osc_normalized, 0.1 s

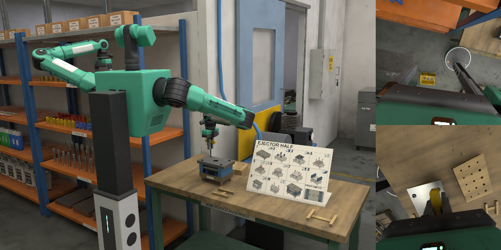R 590 -95 195, 1 4 -100, 98 -18 0, 15. L 301 504 642, 0 0 -100, 0 -100 0, 110. Base. Camera -1069 -1122 773, 79 57 -22, 58 -82 -4

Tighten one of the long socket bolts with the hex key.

[0.002, 0.000, 0.000, -0.003, 0.000, -0.354, 1.00, 0.000, 0.000, 0.000, 0.000, 0.000, 0.000, -1.00, 0.000, 0.000, 0.000]
